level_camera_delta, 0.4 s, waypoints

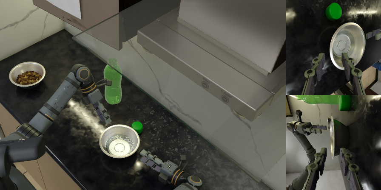R 67 1282 814, -78 11 62, 8 99 -7, 31. L -108 1240 977, 42 85 -33, 51 -51 -69, 40. Camera 2211, 3 74 67, 100 -4 0

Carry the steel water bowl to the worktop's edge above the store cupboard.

R466506525500500500497 L520551484500500500488
